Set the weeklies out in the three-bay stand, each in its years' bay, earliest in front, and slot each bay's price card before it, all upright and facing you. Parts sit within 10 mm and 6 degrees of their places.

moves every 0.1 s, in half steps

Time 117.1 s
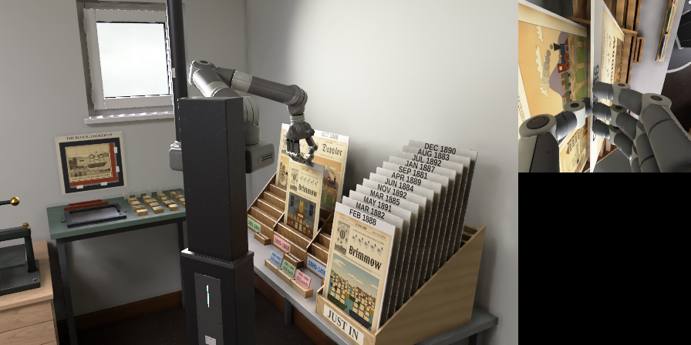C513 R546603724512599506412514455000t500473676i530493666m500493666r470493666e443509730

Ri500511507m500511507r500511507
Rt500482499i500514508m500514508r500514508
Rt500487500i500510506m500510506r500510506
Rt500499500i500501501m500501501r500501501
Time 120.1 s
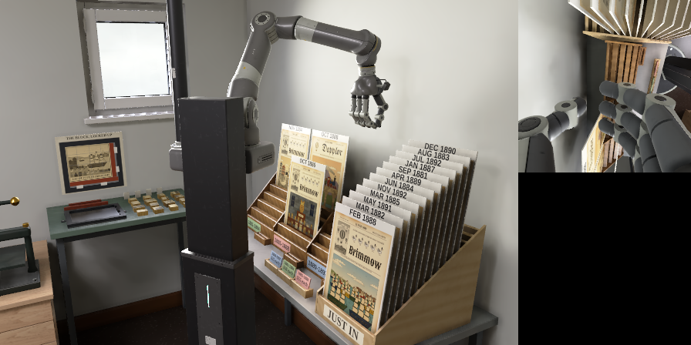C513 R600556660509599505411510455018t500461676i530502672m500502672r470502672e509467703

R574470414e587506456
R572470413e589514457
R572472413498502499500
R571474412
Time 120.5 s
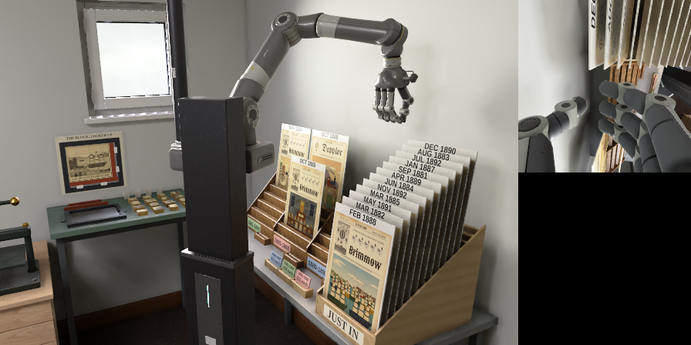C513 R617549641508600504411509455018t500461676i530502672m500502672r470502672e529470692

R571480411
R571492408500500500500
R571508408
R567528406
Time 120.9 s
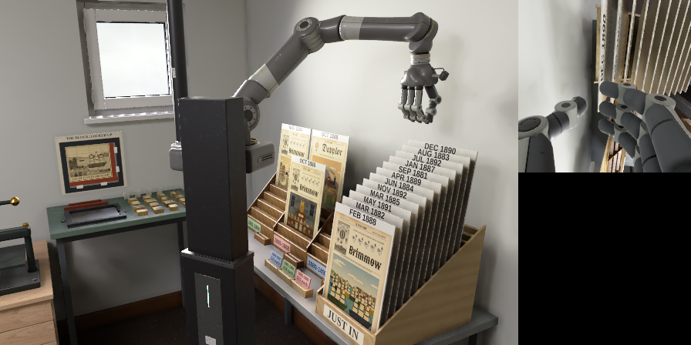C513 R635548618507600504411508455018t500461676i530502672m500502672r470502672e548477676

R558548411499500497500
R541562431
R524564456
R507556481
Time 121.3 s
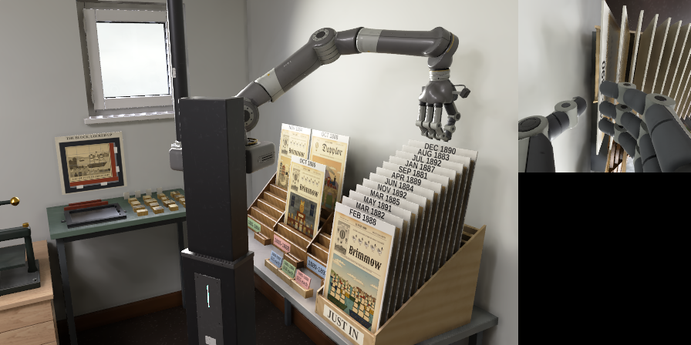C513 R642559605507600505411508455018t500461676i530502672m500502672r470502672e560487664

R497544496
R495536502
R497526501
R498514499
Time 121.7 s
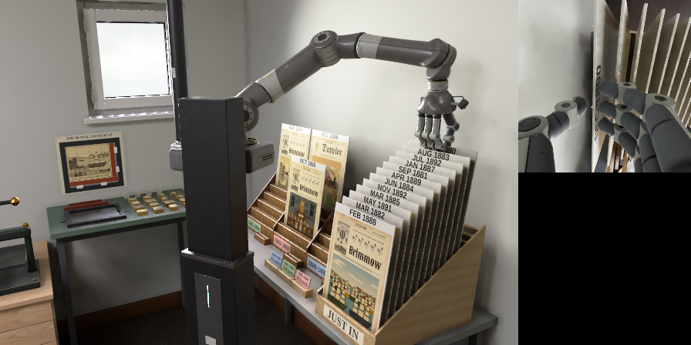C513 R642568604508600504411509455018t500461676i530502672m500502672r470502672e562489665

hold
hold
R499498502
hold
